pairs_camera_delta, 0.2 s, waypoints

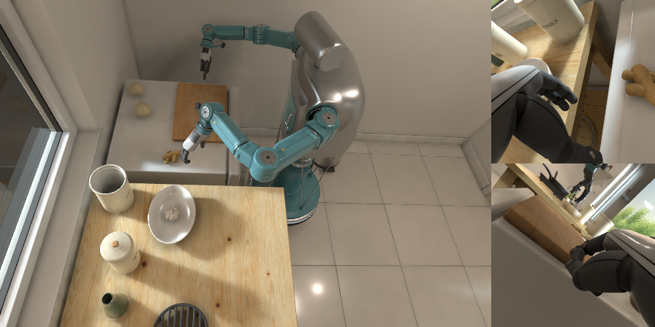R -219 -473 1733, -17 86 49, -8 48 -87, 0, tips 32 78 95, 28 106 124, 5 40 64. L -207 -45 1323, -2 43 90, 69 -65 32, 70, tips 15 -4 125, 21 -89 125, 4 -89 125. Camera 2086, 11 -54 -84

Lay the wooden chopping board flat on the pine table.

R: position x=+0 y=+0 z=+0 thumb thumb_x=+0 thumb_y=+0 thumb_z=+0 index index_x=+1 index_y=+4 index_z=-2 middle middle_x=+0 middle_y=+1 middle_z=+0 | L: position x=+14 y=-44 z=+32 rotation rx=+2.4 ry=-1.2 rz=-5.5 thumb thumb_x=+0 thumb_y=+0 thumb_z=+0 middle middle_x=+0 middle_y=+0 middle_z=+0
